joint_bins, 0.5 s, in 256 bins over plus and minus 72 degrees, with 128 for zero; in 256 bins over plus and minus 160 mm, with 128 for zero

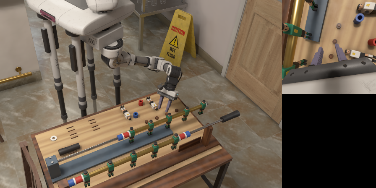R joints -76 63 70 127 87 97 38, 628 24 92, 10 -45 -89, -99 -10 -6, 40. Torso joints 586. Base. Camera 1338 -1047 1371, -47 57 -68, 75 66 4

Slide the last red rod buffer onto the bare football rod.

113 122 138 142 97 128 154 92 127 128 128 128
